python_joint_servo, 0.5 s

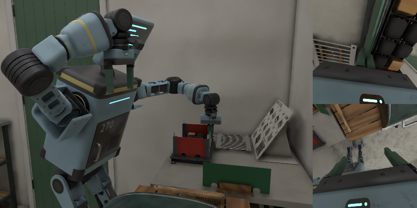R joints 158 54 -88 110 -48 115 -114, 326 -266 442, 0 0 -100, 0 -100 0, 110. L joints 122 66 -111 99 93 -79 -50, 479 409 97, 0 0 -100, -99 -14 0, 3. Torso joints 454. Base. Camera 772 -968 532, -41 90 -18, 91 41 -2
right.servo_j([2.752, 0.948, -1.545, 1.928, -0.831, 2.006, -1.983])
right.gripper.move(0.110)
left.servo_j([2.134, 1.154, -1.939, 1.736, 1.623, -1.374, -0.870])
left.gripper.move(0.003)
torso.move(0.454)
base.move(0.000, 0.000, 0.000)

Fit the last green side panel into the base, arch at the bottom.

left.servo_j([2.136, 1.156, -1.937, 1.737, 1.624, -1.378, -0.869])
left.gripper.move(0.018)
